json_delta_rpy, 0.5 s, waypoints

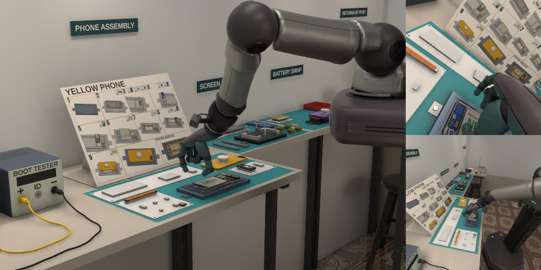R 516 -55 51, 0 0 -100, 89 -46 0, 37, tips 16 12 114, 15 85 120, 6 44 75, -10 40 66, -21 39 60. Camera 58 1382 525, 28 -93 -24, -96 -29 0

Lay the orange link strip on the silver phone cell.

{"arm": {"position": {"x": 99.7, "y": 88.3, "z": -14.8}, "rotation": {"roll": 0.0, "pitch": 0.2, "yaw": 0.5}, "grip": 0.16, "thumb": {"thumb_x": 0.8, "thumb_y": 12.7, "thumb_z": -7.6}, "index": {"index_x": 1.7, "index_y": -14.3, "index_z": -12.5}, "middle": {"middle_x": 0.0, "middle_y": 0.0, "middle_z": -1.0}, "ring": {"ring_x": 0.0, "ring_y": 0.0, "ring_z": -0.1}, "little": {"little_x": 0.4, "little_y": 0.1, "little_z": 0.0}}}
